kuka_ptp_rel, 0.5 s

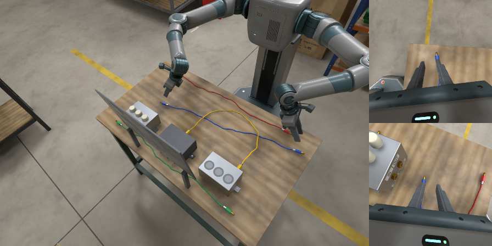R joints 95 21 -96 71 -106 104 124, 752 -243 94, 10 -44 -89, -97 -23 0, 34. L joints 106 52 -109 98 -95 104 146, 591 457 94, -10 43 -90, 98 22 0, 34. Torso joints 647. Base. Camera 1297 515 1041, -37 -46 -81, -66 74 -11

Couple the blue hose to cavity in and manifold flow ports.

R: PTP_REL {A1 0.34, A2 0.70, A3 0.17, A4 1.74, A5 0.15, A6 0.42, A7 0.99}
L: PTP_REL {A1 0.47, A2 0.58, A3 0.10, A4 1.29, A5 0.07, A6 0.32, A7 0.70}
SET_base({forward 30.8, left 3.2, turn_left -0.02})
